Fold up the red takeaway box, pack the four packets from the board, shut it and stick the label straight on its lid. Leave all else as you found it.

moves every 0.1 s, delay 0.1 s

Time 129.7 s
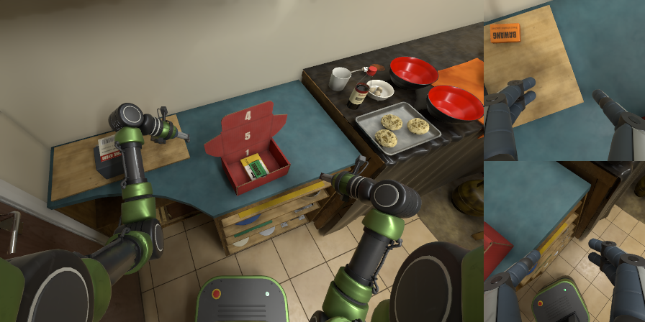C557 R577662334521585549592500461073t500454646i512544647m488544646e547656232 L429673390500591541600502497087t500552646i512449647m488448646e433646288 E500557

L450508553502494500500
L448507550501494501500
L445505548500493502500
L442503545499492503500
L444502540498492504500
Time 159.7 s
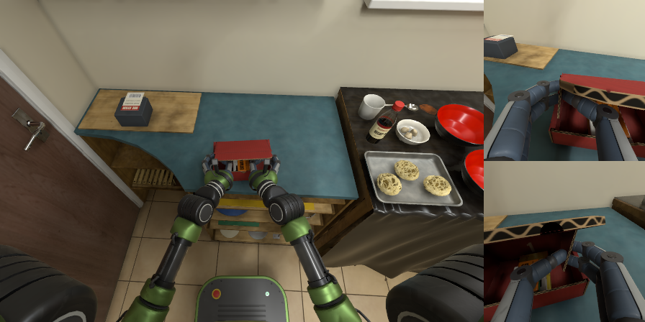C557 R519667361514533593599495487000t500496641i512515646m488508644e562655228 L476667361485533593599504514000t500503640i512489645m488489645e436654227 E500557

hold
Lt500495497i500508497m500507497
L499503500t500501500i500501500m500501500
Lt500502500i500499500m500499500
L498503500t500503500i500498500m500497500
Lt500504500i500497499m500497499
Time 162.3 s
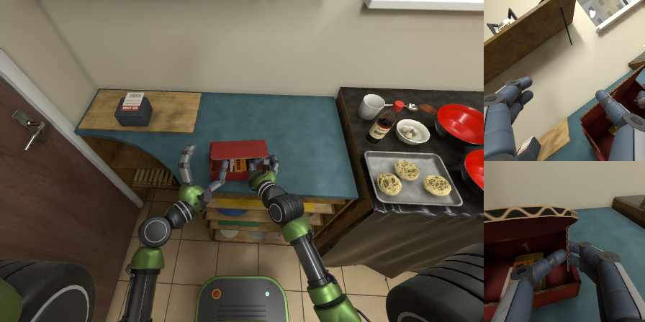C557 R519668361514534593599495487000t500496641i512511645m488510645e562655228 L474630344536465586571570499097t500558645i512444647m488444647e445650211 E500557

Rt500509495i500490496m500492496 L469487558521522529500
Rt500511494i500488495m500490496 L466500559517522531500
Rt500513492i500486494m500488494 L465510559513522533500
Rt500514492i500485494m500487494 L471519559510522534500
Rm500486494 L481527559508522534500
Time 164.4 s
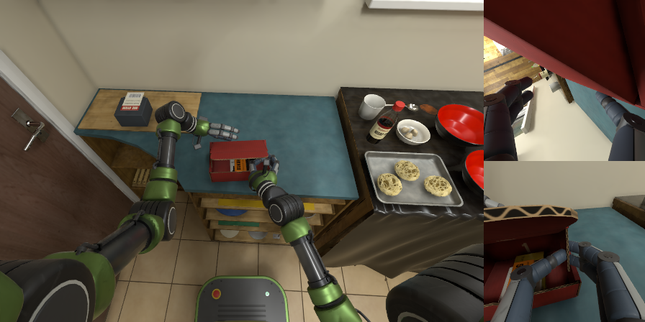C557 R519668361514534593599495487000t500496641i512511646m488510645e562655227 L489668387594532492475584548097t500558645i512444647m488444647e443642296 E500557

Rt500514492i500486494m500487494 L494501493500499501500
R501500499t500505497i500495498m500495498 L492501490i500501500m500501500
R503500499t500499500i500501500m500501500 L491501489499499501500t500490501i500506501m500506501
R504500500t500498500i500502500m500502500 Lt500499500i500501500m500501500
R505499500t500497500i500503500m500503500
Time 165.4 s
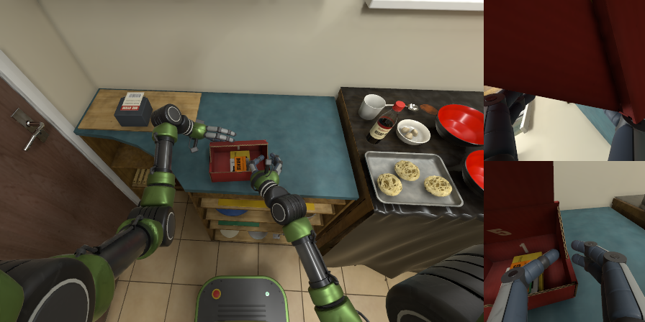C557 R521668361514534593599495487024t500479645i512520647m488520646e562654226 L486668383594533493474585546088t500553645i512448646m488448647e442644293 E500557

R496488468 L500500498501500500500
R494484455
R491481451500499498500m500501500
R480479455500493487500
R468475463501487474500 L501499499501500501500
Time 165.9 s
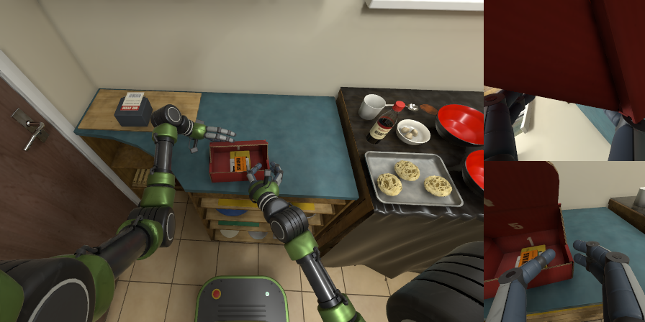C557 R518662346513534593599492489027t500477646i512522647m488522646e571651217 L486668383594533493474584547088t500553645i512448646m488448647e442644293 E500557

R461470467501483463500 L500500499
R460465467502482458500
R465460467502483456500 L500500499
R470457470501484456500
R474458481501484455500
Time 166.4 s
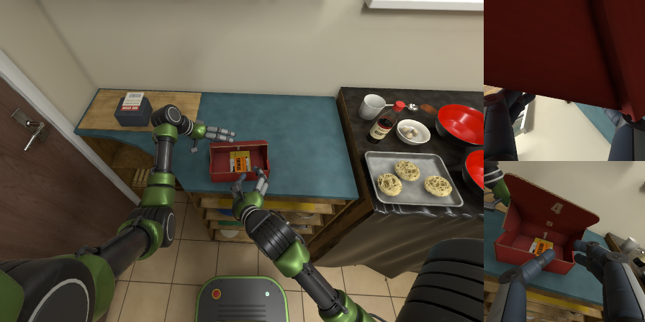C557 R503648333507526596580441510027t500477646i512522647m488522646e575653228 L486669383594534493473584547088t500553645i512447646m488448647e442644292 E500557

R476461495501483455500
R477466512502483455500
R479469526502483456500
R483473538501483456500
R487475543500484458500 Li500501501
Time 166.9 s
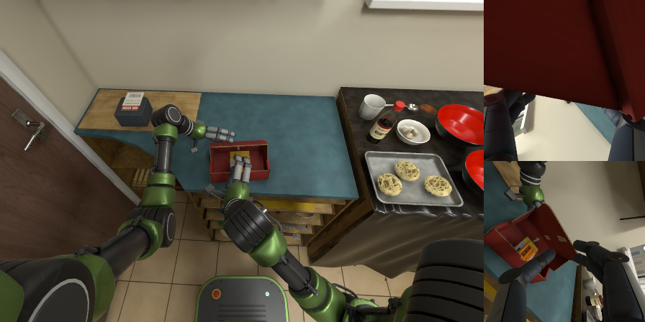C557 R494634338498521598528406520027t500477646i512522647m488522646e555657245 L486669383594534494473584547088t500553645i512447646m488448647e442644292 E500557

R492483534499489469500
R496490519499494482500
hold
Li500502500
hold
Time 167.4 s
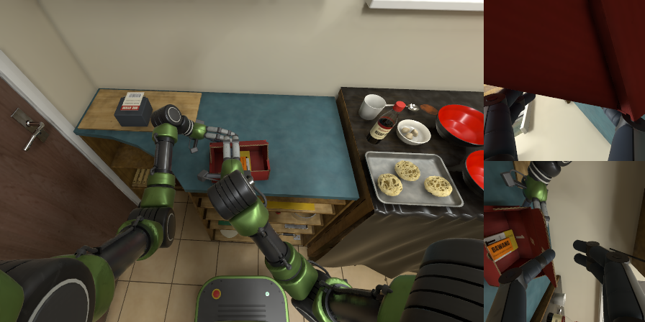C557 R492630346495523597499403523027t500477646i512522647m488522646e545656254 L486669383594534494473584547088t500553645i512447647m488448647e442644292 E500557

hold
R499517514498500500500
R498533528495500500500
R498547541493500500500
R498549545493500500500
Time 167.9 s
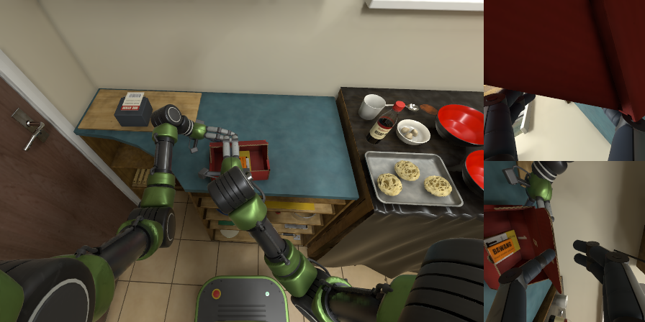C557 R491638353495527596498404526027t500477646i512522647m488522646e544656255 L486669383594534494473584547088t500553645i512447647m488448647e442644292 E500557

R498543542498500500500 Li500502499
R499535536505500500500
R500525523513500501500
R501516512519500501500
R501511504523500501500
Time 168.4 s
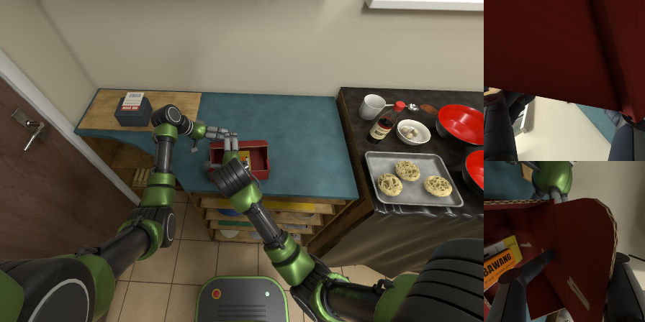C557 R490651366495520598499402520029t500476646i512522647m488522646e546656255 L486668383594534494473584547087t500553645i512450646m488448647e442644293 E500557

R500509503525499501500
R500509504526499501500 Li500498501
R500509505526499501500 Lt500498501i500497501
R500509506526500501500i500498500m500498500 L501502497499500500500i500496501
R500509506525500501500 L501501496498500500500t500497501i500495501
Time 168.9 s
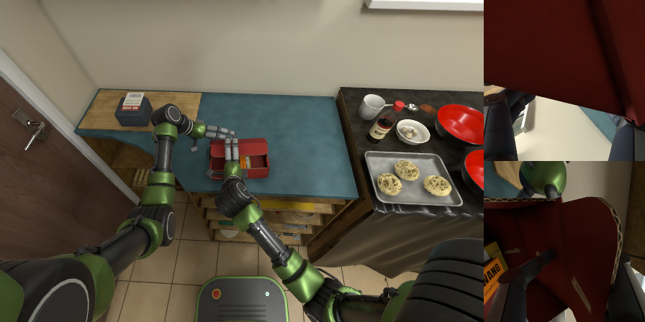C557 R490653367495487599500401487029t500477645i512523647m488523646e552657248 L486668384594533494473584547089t500555645i512451647m488448647e442644294 E500557

R499506505519499501500 L501501496497500500500i500495500
R499502504510499501500 L501501496497500499500t500497500i500495500
R500495500499500500500 L501501496497500499500t500497500i500495500
R501489496489500500500i500498500
R501485491482500499500t500499501 L501500496498500500500
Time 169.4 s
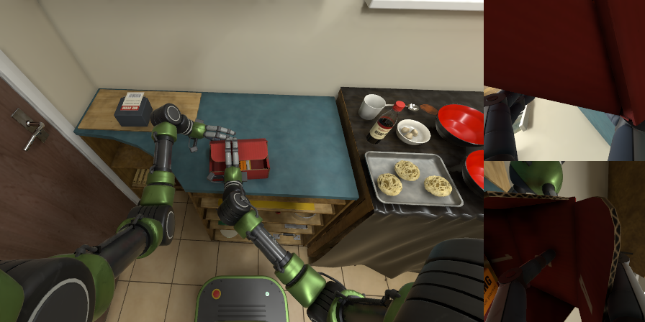C557 R490654367495477597501403477028t500477646i512522647m488522646e553657246 L486668383594532494474586544089t500553646i512447647m488448647e442644293 E500557

R501483486479500499500 Li500497499
R500482477478500499500 Li500498499
R500481469478500499500t500501499 Li500501499
R501481459477500499500i500501500m500501500 Li500503500
R502482454478499499500 Lt500500499
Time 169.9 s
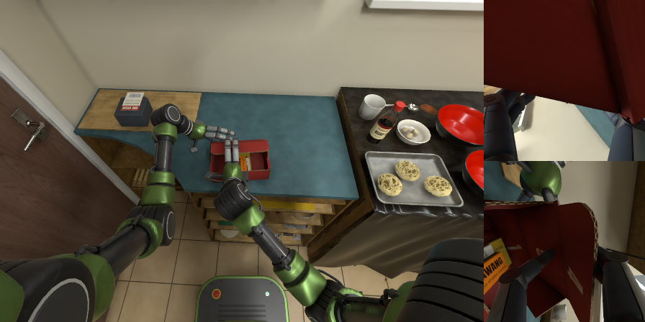C557 R491649358495507600499400507027t500477646i512520647m488521646e552657248 L486668383594532493474586543089t500552646i512445646m488448647e442644293 E500557

R502486463484499499500 Lt500500499i500503501
R502492477i500501500 Lt500501500i500503500
Li500503500
Li500503500
hold
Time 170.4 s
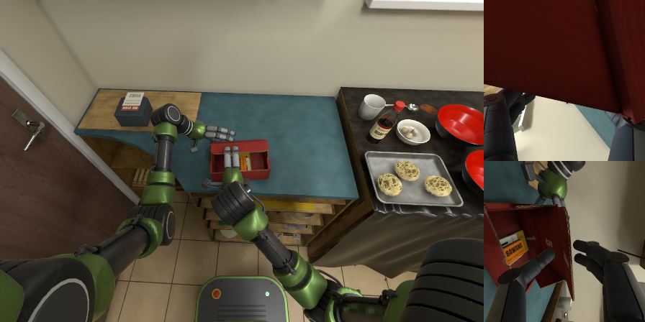C557 R491646349494521598498402521028t500477645i512522647m488522646e552657248 L486668383594532493474586543088t500553645i512448646m488448647e442644293 E500557

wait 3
R501499499
hold
hold
R502502500506500501500t500505500i500495500m500495500 L500499500498499500500
R502505501511500501500 L500499501496498499500
R502506499511499501500i500495500 L500498502494498499500i500502501
R501504498t500505500i500494500m500495500 L500498502494498498500i500500501
R501502497i500499500m500499500 L500498502495498499500i500499500
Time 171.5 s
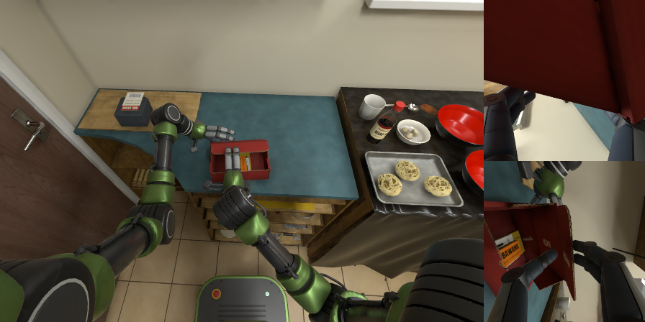C557 R492647350494512599499401512019t500481645i512518647m488518647e556657244 L486668384595531493474588539088t500553645i512449647m488448647e442643295 E500557

Rt500505500m500501500
R500499497t500505500
R500498497t500505500m500501500
Rt500505500
R501499499t500505500
